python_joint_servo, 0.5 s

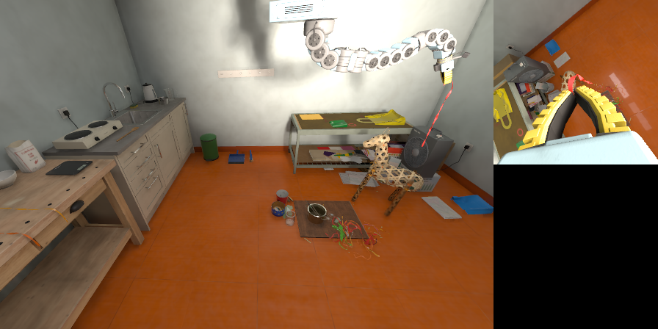R joints -1 28 -19 8 -10 -30 29, 842 359 1311, 44 17 -88, 12 -98 -13, 0. Torso joints 486. Base. Camera 369 -1332 1588, -41 73 -54, 88 47 -4
arm.servo_j([-0.012, 0.493, -0.325, 0.134, -0.183, -0.517, 0.512])
arm.gripper.move(0.000)
torso.move(0.486)
base.move(0.000, 0.000, 0.000)

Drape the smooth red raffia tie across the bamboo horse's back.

arm.servo_j([-0.011, 0.492, -0.326, 0.135, -0.185, -0.518, 0.512])
base.move(0.116, 0.052, 0.150)
